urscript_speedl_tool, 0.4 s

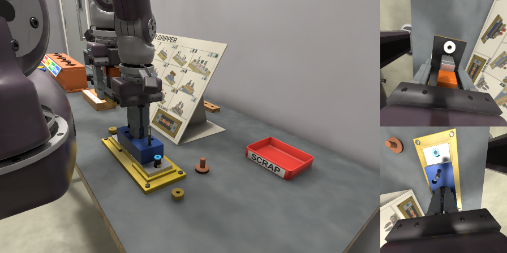R -104 241 483, 0 100 1, -79 0 -61, 11. L -190 185 587, -1 100 0, 79 0 62, 56. Base. Camera 317, 3 42 91, 100 -6 0

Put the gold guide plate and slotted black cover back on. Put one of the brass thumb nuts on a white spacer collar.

speedl(in_tool([-0.001, 0.002, 0.000, 0.00, 0.00, 0.00]), a=5) # right
rq_move(191) # right
speedl(in_tool([0.000, 0.000, 0.000, 0.00, 0.00, 0.00]), a=5) # left
rq_move(130) # left
set_base([0.000, 0.000, 0.000])
